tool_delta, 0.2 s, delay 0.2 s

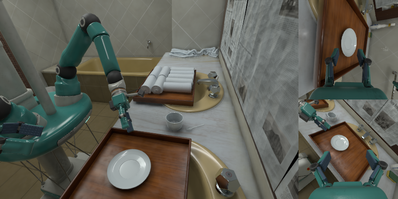R -263 224 238, 80 54 26, 49 -34 -80, 96. L -117 387 443, 26 54 -80, -9 -81 -57, 53. Camera 491, -5 52 85, 100 9 0

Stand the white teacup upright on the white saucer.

R500500500 L535485485507494532515
